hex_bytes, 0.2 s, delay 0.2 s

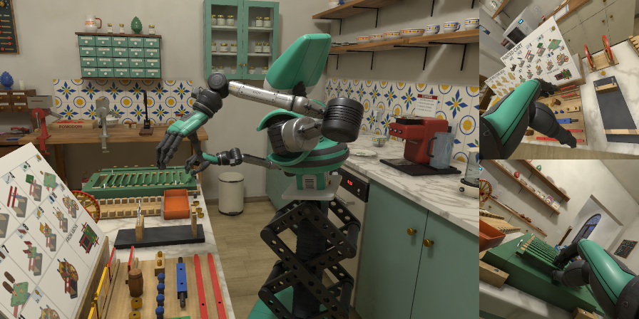R -215 445 1459, -70 70 -16, -69 -72 -11, 3, tips 15 38 125, 24 56 126, 7 56 125, -10 43 56, -22 41 51. L -151 236 874, -1 100 1, 84 1 54, 96, tips 15 12 123, 21 -106 124, 4 -106 125, -13 -107 122, -28 -104 102. Base. Camera 1366, 0 25 97, 100 -2 0

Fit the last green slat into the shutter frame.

7F780473A80E8077F3E808027E680380281C80280081D802800800800800800800800800800800800800000800800800800800800800800800800800800800800800800800800
